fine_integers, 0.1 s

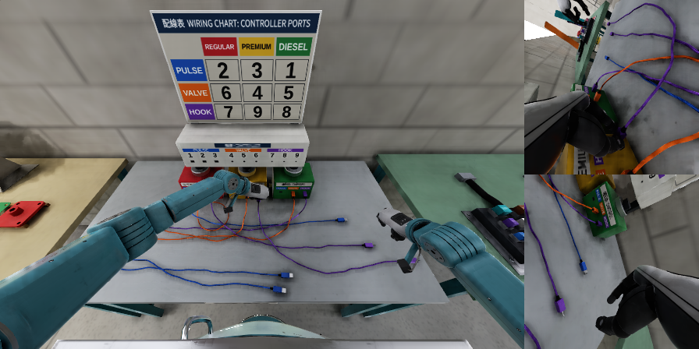R 380 -405 138, 13 -41 -90, 95 30 0, 15, tips 15 25 124, 15 68 125, 7 43 74. L 562 12 62, 41 2 -91, -5 100 0, 3, tips 14 -33 125, 17 -57 127, 7 -45 62. Base. Head 0 46. Camera 119 0 664, 69 0 -72, 0 -100 0
38045,-40542,13787,16374,22255,-3651,1516,1520,2548,12444,1501,6837,12514,671,4291,7356,56218,1249,6235,-643,27198,139,290,1395,-3333,12512,1654,-5740,12675,672,-4507,6247,0,0,0,-5,8026

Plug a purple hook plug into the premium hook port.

38072,-40516,13792,16374,22256,-3649,1518,1535,2592,12469,1496,6876,12595,667,4301,7378,56717,1172,6335,-1117,27185,240,0,1620,-4942,12021,1877,-4069,12061,672,-4510,6238,4,21,0,-2,8023
